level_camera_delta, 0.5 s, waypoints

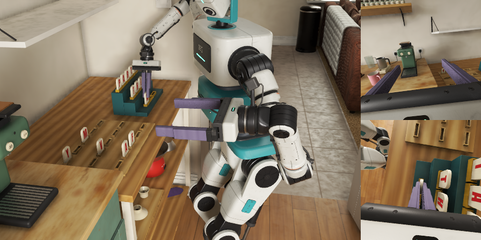R -185 691 1644, -6 95 -31, -98 0 20, 7. L -35 394 803, -95 7 29, 29 -5 96, 128. Base. Camera 760, -1 45 89, 100 3 0

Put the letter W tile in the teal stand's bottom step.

R500505500500500500517 L500500500 B500500500
